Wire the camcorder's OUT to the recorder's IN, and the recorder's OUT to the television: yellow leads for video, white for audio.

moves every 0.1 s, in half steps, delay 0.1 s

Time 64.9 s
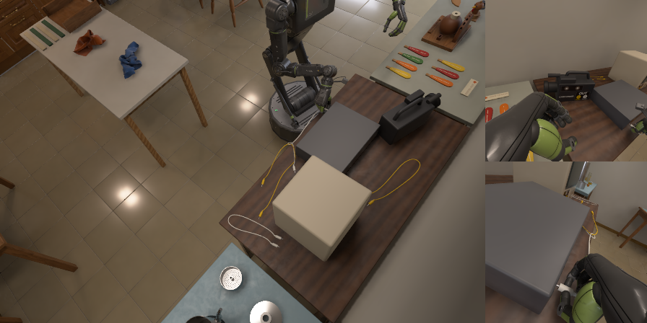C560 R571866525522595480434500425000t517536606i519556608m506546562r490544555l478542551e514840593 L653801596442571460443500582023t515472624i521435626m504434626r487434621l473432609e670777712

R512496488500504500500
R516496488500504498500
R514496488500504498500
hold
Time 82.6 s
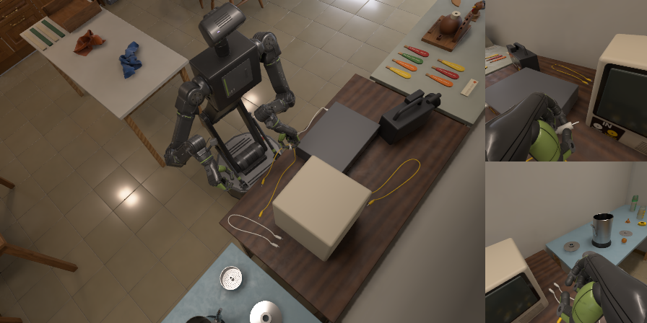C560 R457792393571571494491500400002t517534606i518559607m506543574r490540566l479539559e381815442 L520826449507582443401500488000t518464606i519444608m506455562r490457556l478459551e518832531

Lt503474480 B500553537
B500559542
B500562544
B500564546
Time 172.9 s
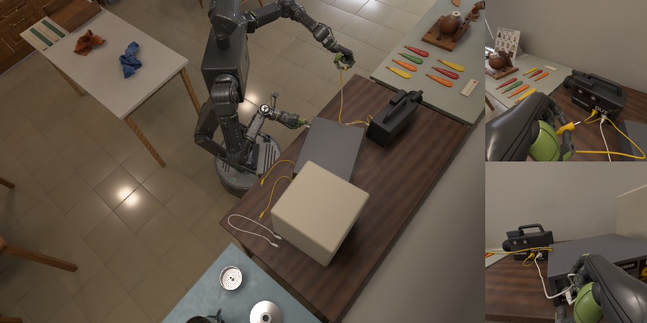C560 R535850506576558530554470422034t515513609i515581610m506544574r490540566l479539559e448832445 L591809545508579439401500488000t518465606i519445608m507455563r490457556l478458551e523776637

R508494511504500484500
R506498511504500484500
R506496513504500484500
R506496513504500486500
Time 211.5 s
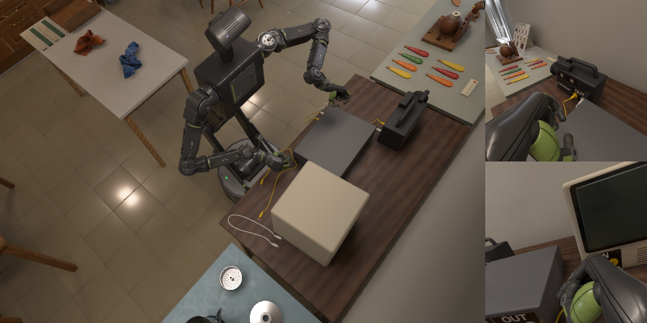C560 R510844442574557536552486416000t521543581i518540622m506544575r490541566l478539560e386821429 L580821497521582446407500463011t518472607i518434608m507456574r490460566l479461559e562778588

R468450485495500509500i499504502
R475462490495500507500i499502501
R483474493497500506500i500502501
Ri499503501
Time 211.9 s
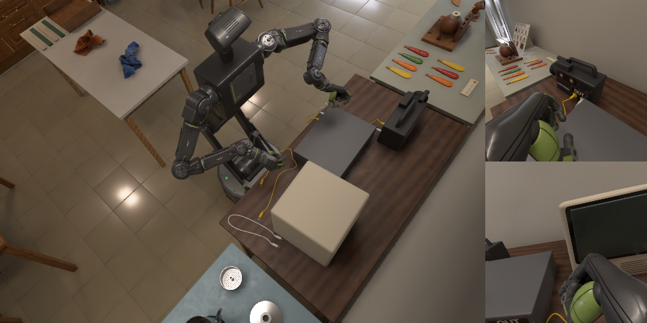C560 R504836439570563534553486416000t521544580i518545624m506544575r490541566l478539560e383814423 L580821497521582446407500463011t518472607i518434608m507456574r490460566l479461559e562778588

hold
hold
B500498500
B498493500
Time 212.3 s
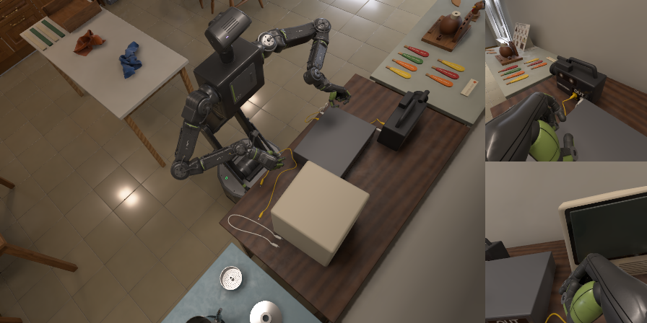C560 R504836439570563534553487416000t521544580i517548624m506544575r490541566l478539560e383814422 L580821497521582446407500463011t518472607i518434608m507456574r490460566l479461559e561778588

R496498499 B496484500
B494475500
B493467500
B491459500
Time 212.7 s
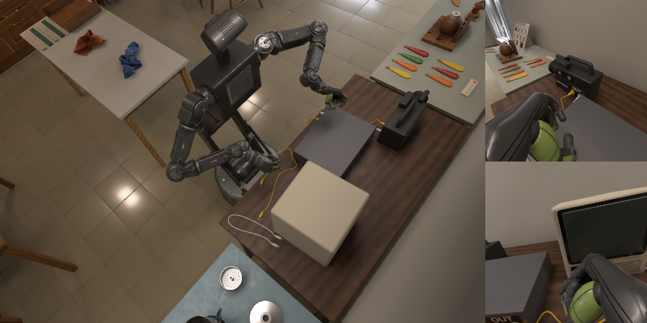C560 R495836433570563534553487416000t521544580i517548624m506544575r490541566l478539560e374813416 L572821492521582446407500463011t518472607i518434608m507456574r490460566l479461559e553779582

B489452500
B488447500
B487443499
B486439499
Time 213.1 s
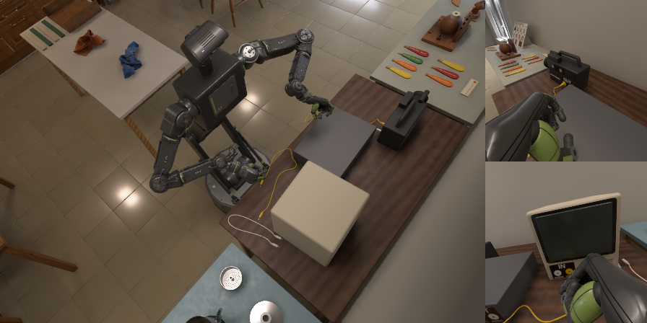C560 R475836419570563534553487416000t521544580i517548624m506544575r490541566l478539560e354813403 L552821478521582446407500464011t518472607i518434608m507456574r490460566l479461559e533779568

L498498500 B486437500
B486436500
B485437500
B486439500
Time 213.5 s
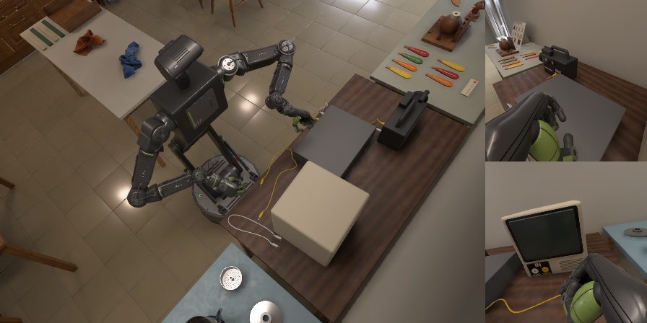C560 R451836403570563534553487416000t521544580i517548624m506544575r490541566l478539560e330813387 L527821461521582446407500464011t518472607i518434608m507456574r490460566l479461559e509779552

B487441500
B488445499
B488450499
B490457500
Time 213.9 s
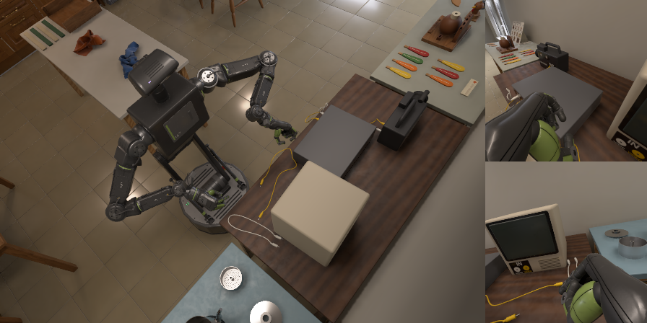C560 R430836389570563534553487416000t521544580i517548624m506544575r490541566l478539560e309813373 L506821447521582446407500464011t518472607i518434608m507456574r490460566l479461559e488779538

B492464500
B494471500
B495480500
B497489500
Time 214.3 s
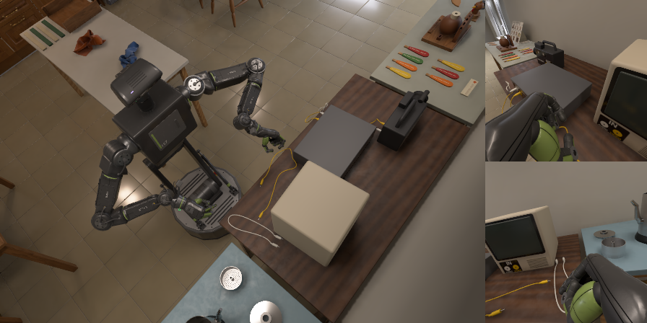C560 R418836381570563534553487416000t521544580i517548624m506544575r490541566l478539560e298814366 L495821440521582447407500464011t518472607i518434608m507456574r490460566l479461559e477778531

hold
hold
hold
hold
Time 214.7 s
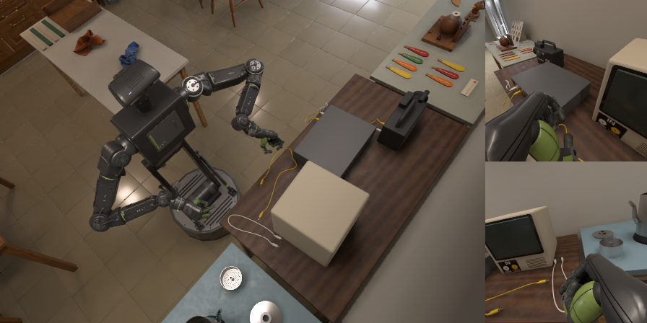C560 R418836382570563534553487416000t521544580i517548624m506544575r490541566l478539560e297813365 L495821440521582446407500464011t518472607i518434608m507456574r490460566l479461559e476778530

hold
hold
hold
hold
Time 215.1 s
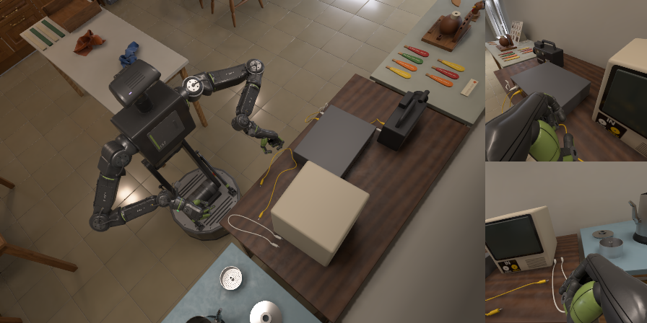C560 R418836381570563534553487416000t521544580i517548624m506544575r490541566l478539560e297813365 L494821439521582446407500464011t518472607i518434608m507456574r490460566l479461559e476779530

hold
L490518497502510500500
L479540489506524501500
L472558484508534501500
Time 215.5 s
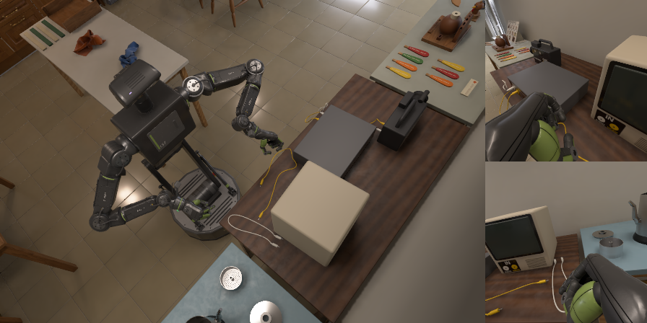C560 R418836381570563534553487416000t521544580i517548624m506544575r490541566l478539560e297813365 L492826438516583447404500472011t518472607i518434608m507456574r490460566l479461559e475779531

L466572481508542503500
L461586478510548501500
L459594476512552500500
L457594473512554500500e500524486
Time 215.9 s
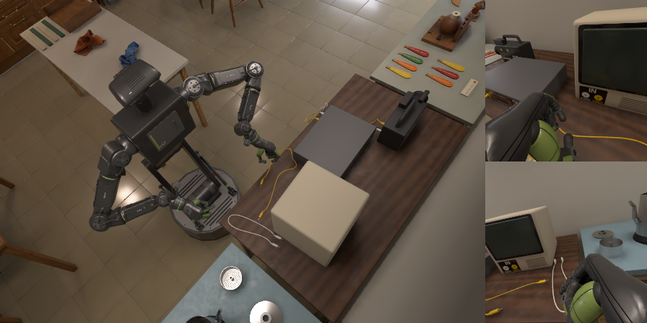C560 R418836381570563534553487416000t521544580i517548624m506544575r490541566l478539560e297813365 L484845433497587452400500507011t518472607i518434608m507456574r490460566l479461559e474784531

L459592474510552498500e503524478
L470584481509538497500
L481574491504520499500
L492556499
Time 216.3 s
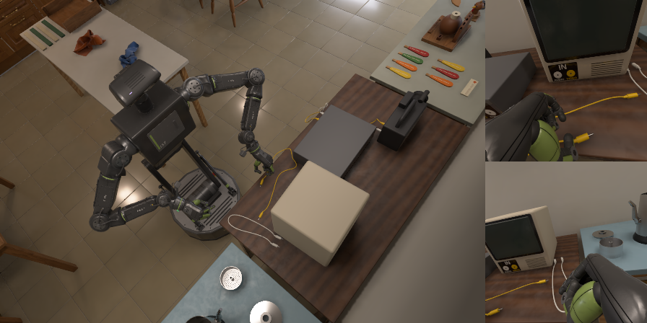C560 R418836381570563534553487416000t521544580i517548624m506544575r490541566l478539560e297814365 L477864429485590460406500535011t518472607i518434608m507456574r490460566l479461559e474790526

L498538502500502500500
L498518500
hold
L500498500
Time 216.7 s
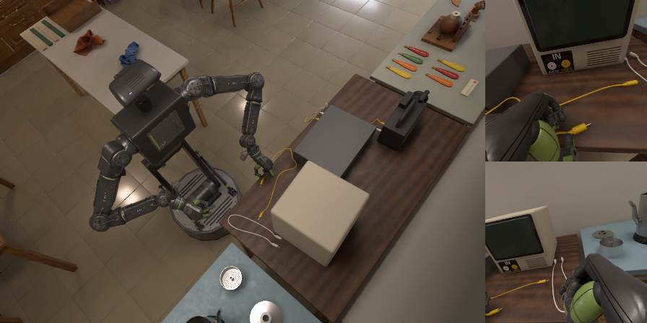C560 R418836381570563534553487416000t521544580i517548624m506544575r490541566l478539560e297814365 L477870429485591460407500536011t518472607i518434608m507456574r490460566l479461559e473793525

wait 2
L496498497
L493500493
L493502491
L495502491500498498500
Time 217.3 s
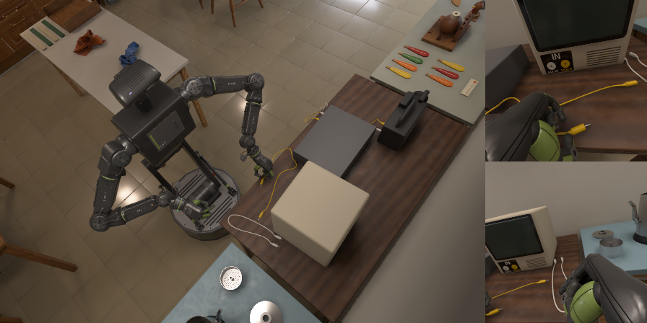C560 R418836381570563534553487416000t521544580i517548624m506544575r490541566l478539560e297814365 L476870428484590460407500536011t518472607i518434608m507456574r490460566l479461559e474794524

L495502491
L493502491
L493504493
L495504493
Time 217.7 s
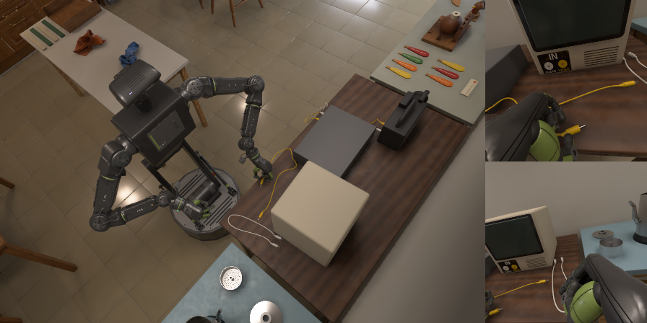C560 R418836381570563534553487416000t521544580i517548624m506544575r490541566l478539560e297814365 L476871426486591460406500535011t518472607i518434608m507456574r490460566l479461559e473796522

L495504493
L495506495
L496506499
L498506502
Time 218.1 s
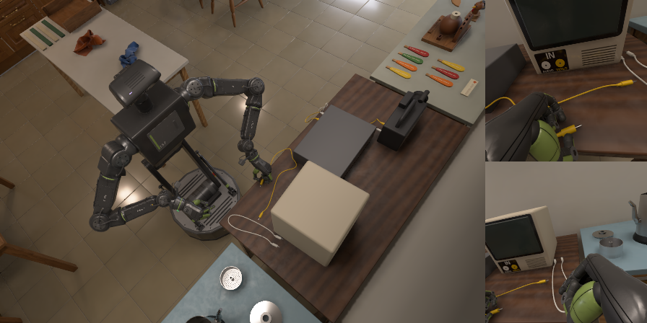C560 R418836381570563534553487416000t521544580i517548624m506544575r490541566l478539560e297814365 L475873424486591460406500535011t518472607i518434608m507456574r490460566l479461559e473798520

L498506500
L500504500
L500504502
L498504502e503498496
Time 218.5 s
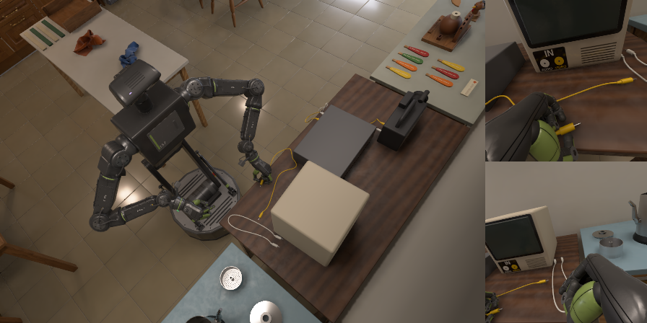C560 R418836381570563534553487416000t521544580i517548624m506544575r490541566l478539560e297814365 L475874424486591460406500535011t518472607i518434608m507456574r490460566l479461559e473799520

L498504500
L498504500
L498498502t500501500
Li499500500
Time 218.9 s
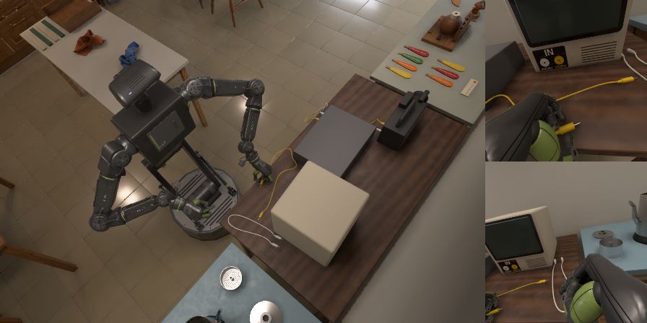C560 R418836381570563534553487416000t521544580i517548624m506544575r490541566l478539560e297814365 L475875424486591460406500535011t518472606i518434608m507456574r490460566l479461559e473798519

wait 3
Li500499500
hold
hold
Lt500497500i500503500
L498496502t500495500i501505500
hold
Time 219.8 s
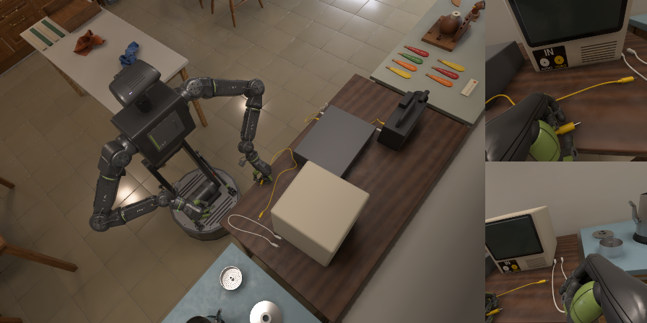C560 R418836381570563534553487416000t521544580i517548624m506544575r490541566l478539560e297814365 L475875424486591460406500535010t518471606i517435608m507456574r490460566l479461559e473798520

Li501505500
L500498500i500505500
Lt500499500i500505500
Lt500498500i500505500
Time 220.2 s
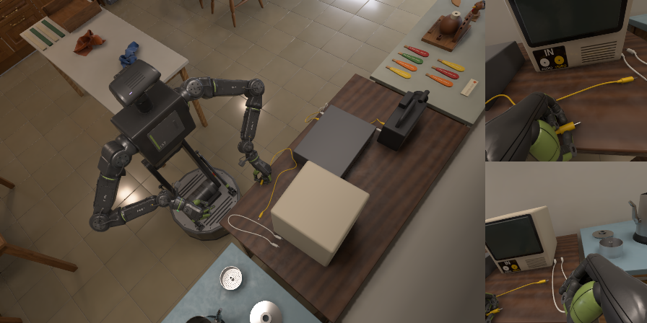C560 R418836381570563534553487416000t521544580i517548624m506544575r490541566l478539560e297814365 L475875424486591460406500535003t518467606i518442608m507456574r490460566l479461559e473798520

Lt500498499i500502499
Lt502487493i503512492m500500498r500500498l500499499
Lt503477485i505520484m500500497r500500497l501500497
Lt504474482i506523481m500500497l501500497
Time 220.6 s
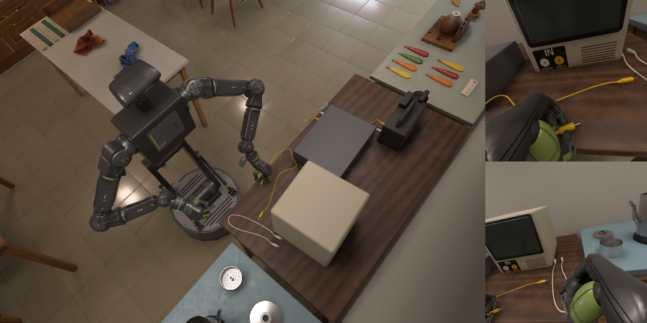C560 R418836381570563534553487416000t521544580i517548624m506544575r490541566l478539560e297814365 L475875424486591460406500535000t518465605i519444607m507456573r490460565l479461559e473798519

Lm500500497r500500497l501499497
Lt503474482i506525480m500500497r500500497l501500497
Lt503474482m500500497l500500498
Lm500500497r500500497l500500498
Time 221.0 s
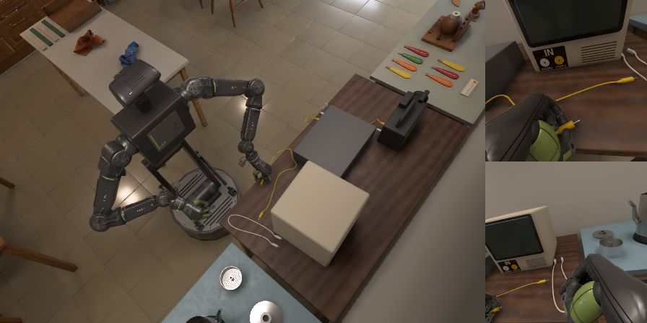C560 R418836381570563534553487416000t521544580i517548624m506544575r490541566l478539560e297814365 L475875424486591460406500535000t518464605i519444607m507456569r490460561l479461555e473798519

hold
Lm500500497r500499497l500499498
hold
L498492502i506526479m500500497
